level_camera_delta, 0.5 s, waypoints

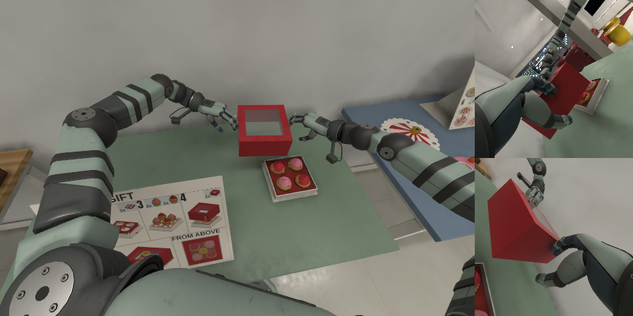R 200 473 441, -37 85 37, -62 -53 59, 50, tips 12 8 104, 20 71 105, 5 71 105, -8 34 55. L -35 472 456, 51 84 -18, -80 54 27, 50, tips 13 -8 105, 20 -71 106, 5 -70 105, -8 -34 56. Base. Head 14 55. Camera 657, 0 82 57, 100 0 0

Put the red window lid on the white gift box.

R494500499500498501507t500499500i504511499m500500500r500500500 L503500499500500501505t500500500i500500500m499491500r500500500 B505482465 E500499
